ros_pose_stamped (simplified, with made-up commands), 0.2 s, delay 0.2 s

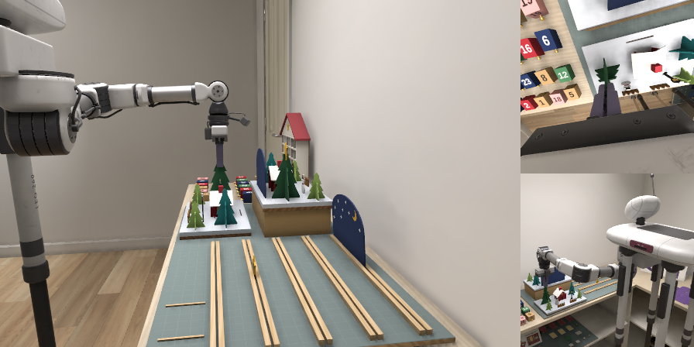R 598 373 167, -1 0 -100, 0 -100 0, 3. Base. Camera 571 -772 334, 13 98 -17, 99 -14 -1
pose: {position: {x: 0.5977, y: 0.3733, z: 0.1670}, orientation: {x: -1.000, y: 0.001, z: 0.003, w: 0.002}}
gripper: {position: 0.0028}
base: {forward: 0.0000, left: 0.0000, turn_left: 0.000}

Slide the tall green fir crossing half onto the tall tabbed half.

pose: {position: {x: 0.5990, y: 0.3731, z: 0.1561}, orientation: {x: -1.000, y: 0.001, z: 0.003, w: 0.002}}
gripper: {position: 0.0000}
